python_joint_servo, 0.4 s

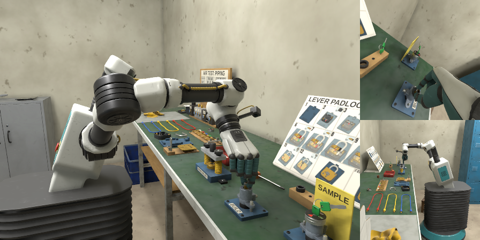R joints 23 122 95 -98 94 -80, 447 -537 79, 2 -6 -100, -10 -99 6, 1, tips 15 36 124, 16 59 126, 7 44 65, -10 41 58, -22 41 52. Torso joints 72. Base. Camera 57 -1042 365, 37 91 -19, 93 -38 -2
arm.servo_j([0.407, 2.136, 1.662, -1.707, 1.638, -1.393])
arm.gripper.move(0.001)
arm.move_thumb(0.015, 0.036, 0.124)
arm.move_index(0.016, 0.059, 0.126)
arm.move_middle(0.007, 0.044, 0.065)
arm.move_ring(-0.010, 0.041, 0.058)
arm.move_little(-0.022, 0.041, 0.052)
torso.move(0.072)
base.move(0.000, 0.000, 0.000)

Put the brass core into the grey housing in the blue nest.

arm.servo_j([0.403, 2.134, 1.663, -1.710, 1.636, -1.390])
arm.gripper.move(0.000)
arm.move_thumb(0.015, 0.042, 0.122)
arm.move_index(0.017, 0.051, 0.123)
arm.move_ring(-0.011, 0.042, 0.057)
arm.move_little(-0.021, 0.041, 0.052)
